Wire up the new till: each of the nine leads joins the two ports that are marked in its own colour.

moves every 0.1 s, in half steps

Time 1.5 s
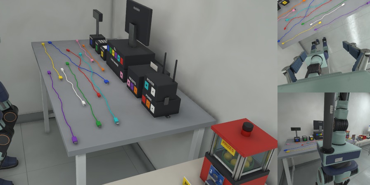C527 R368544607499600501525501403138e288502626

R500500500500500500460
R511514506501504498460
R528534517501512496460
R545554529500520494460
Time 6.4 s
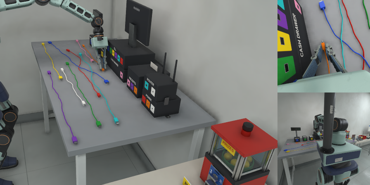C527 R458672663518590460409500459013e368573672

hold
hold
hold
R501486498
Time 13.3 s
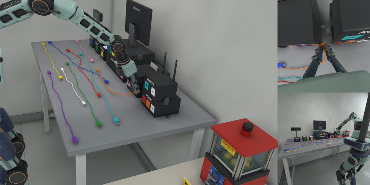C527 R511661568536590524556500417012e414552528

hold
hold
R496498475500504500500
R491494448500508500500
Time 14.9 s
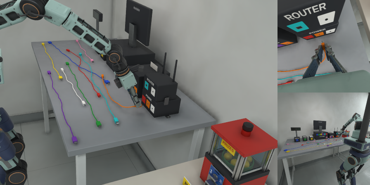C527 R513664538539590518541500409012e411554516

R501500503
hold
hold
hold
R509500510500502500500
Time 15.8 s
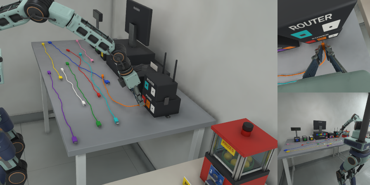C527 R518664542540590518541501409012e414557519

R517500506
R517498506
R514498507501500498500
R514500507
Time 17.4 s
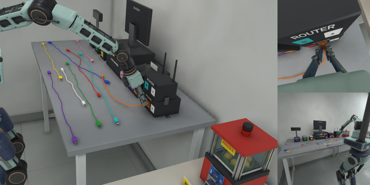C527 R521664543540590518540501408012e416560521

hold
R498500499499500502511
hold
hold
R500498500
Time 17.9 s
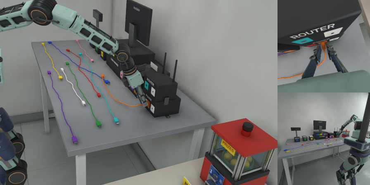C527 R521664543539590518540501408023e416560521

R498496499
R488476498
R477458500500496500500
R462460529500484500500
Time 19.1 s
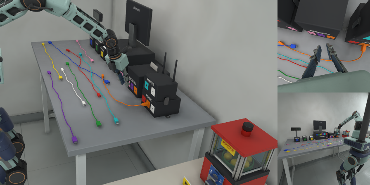C527 R494656580526590535581500442023e410547521

R446500591501462503500e509506516
R443500592501462503500e510508519
R445502593500464500500e513510522
R443502592500464500500
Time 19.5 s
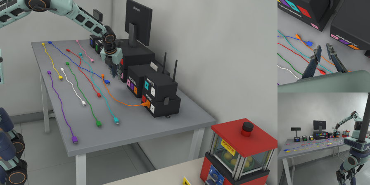C527 R482656600514590541594500467023e412548525

R443502592500462500500
R445500593500462500500
R445500593502462501500
R447504587500464500500
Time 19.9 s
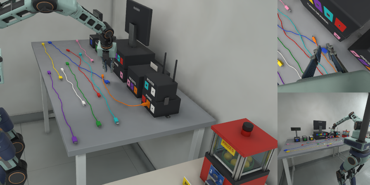C527 R470656620502590543600500495023e415551533

R452510580500468500500
R464522557500478500500
R483530528500488500500
R493526508
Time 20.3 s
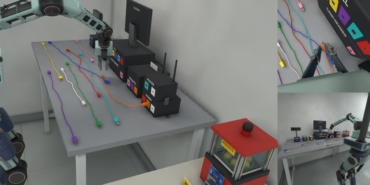C527 R462661633495590543599500513023e419556541

R500516500
R501506498
hold
hold
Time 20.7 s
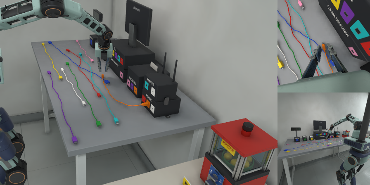C527 R462663633494590543599500513023e419557541

R498516499
R496532499
R496538499
R498532499
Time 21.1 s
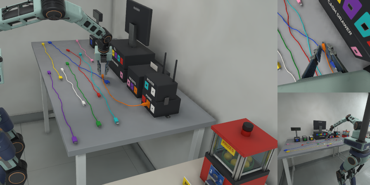C527 R461668632494590543599500513023e420560542

R498524499
R500516500
hold
R500502500
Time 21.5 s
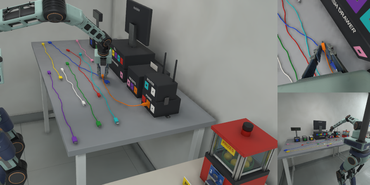C527 R461672632494590543599500513023e421562542

hold
hold
R500502500500500500477
hold
hold
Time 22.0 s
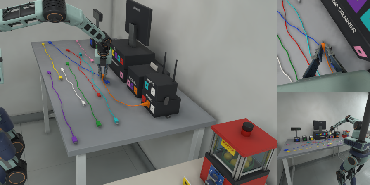C527 R461672632494590543599500513013e421562542

hold
hold
hold
R500486500
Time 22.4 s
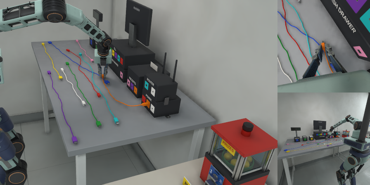C527 R461671632494590543599500513012e421562542

R501460496500502500500
R508446484500512500500
R517456459499524502500
R528472442501532503500
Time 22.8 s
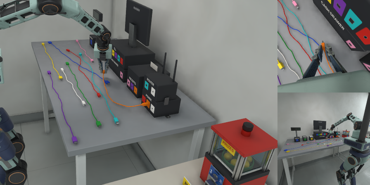C527 R464662626500590543600500500012e417554539

R530486436502536501500
R527492437500538500500e478468473
R530494436500538500500
R529494438500536500500
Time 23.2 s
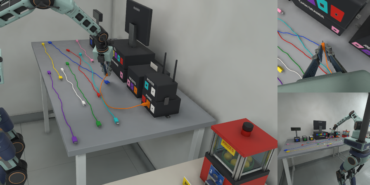C527 R470660612512590542596500472012e413547532

R530494436498538499500
R529494438498538499500
R527494437500538500500
R530494434500538500500
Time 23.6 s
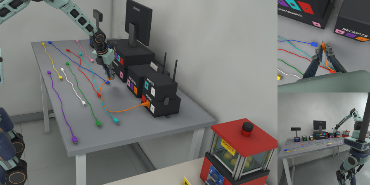C527 R477659598524590537584500445012e408540531

R528494436500538500500
R529494438498538499500
R529494438498538499500
R527494437500536500500
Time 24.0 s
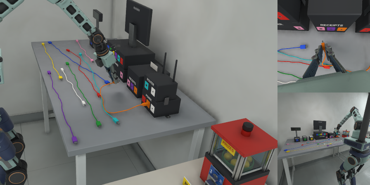C527 R483658584533590528565500424012e404535534

R528494436500538500500
R531502439500536500500
R537514452500532500500
R538526471500522500500
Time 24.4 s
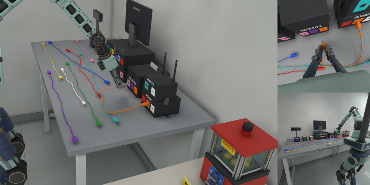C527 R490659572539590520543501410012e404534537

R538532495498512499500
R531526509
R521512512
R511502506
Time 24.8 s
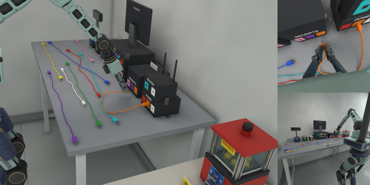C527 R496664574539590517540500409012e409539541

R506498502
hold
hold
hold
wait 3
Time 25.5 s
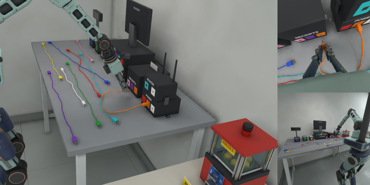C527 R497664574540590518541500409012e409539541

R511504504505498504500
R523508506508496507500
R526506505506498507500
R523502508
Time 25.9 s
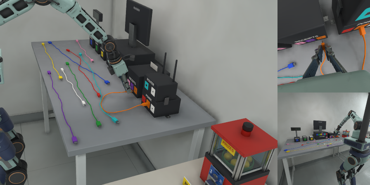C527 R501665575536591522542505409012e412545537

R517500511
R516500508501500498500
R515500505
R513500505501500498500
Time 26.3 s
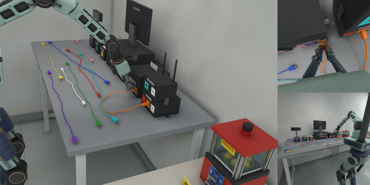C527 R504665577535591522542506409012e414547538

R512498507
hold
hold
R513500505
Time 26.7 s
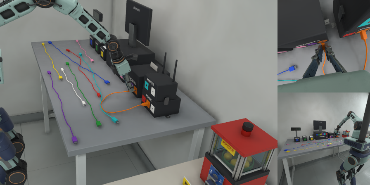C527 R504664577536591522542505409012e414547538

R511502504501500496500
hold
hold
R519500507
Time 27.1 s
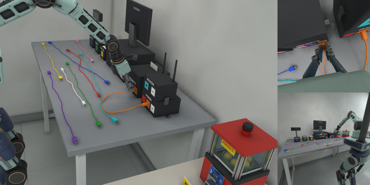C527 R504664577536591522542505409012e414547538

R524500511501500496500
R524502511503500492500
R517502506
R506500502501500498500
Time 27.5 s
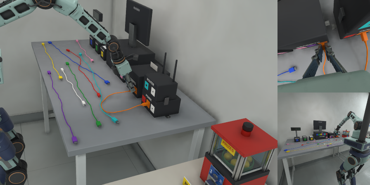C527 R506665577537590523542506410012e414548538

R497500497499500502500
R494500498
hold
R494500498499500502500
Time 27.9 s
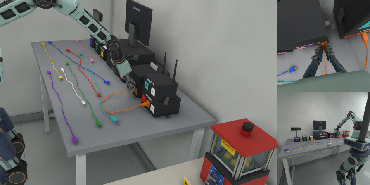C527 R506665577537590523542506409012e414548538

hold
hold
R495500496499500502514
hold
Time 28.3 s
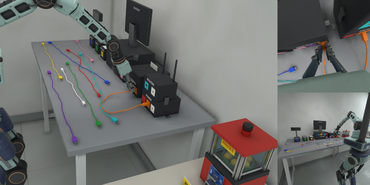C527 R505665577536591522542506409017e414548538

hold
hold
R497498501
R491478497
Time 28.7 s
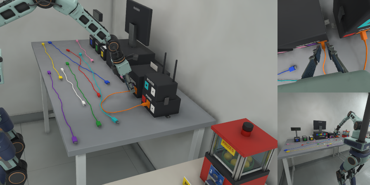C527 R504664577536591522542506409026e414547538

R481458495500504500500
R472460513500516500500
R466476534498528499500
R467490550498534499500
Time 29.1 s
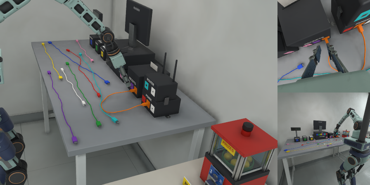C527 R498657581539591516528505404026e408538545

R468494552498536499500
R471498551498536499500
R470500553500538500500
R468500552499538502500
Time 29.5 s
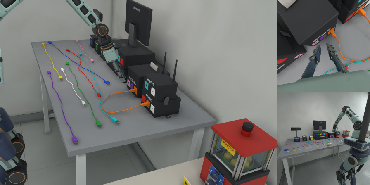C527 R491656592542591504500505400026e401533569

R469498550497536501500
R468498552498538499500
R467500554498538499500
R468500552498536499500
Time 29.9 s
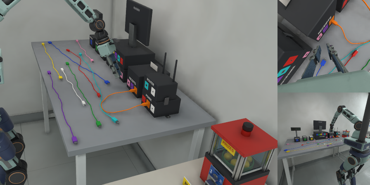C527 R484656603541591491472503404026e392535590

R469500550498536499500e465522568
R468500552497538501500
R467500554497538501500
R466500552498536499500
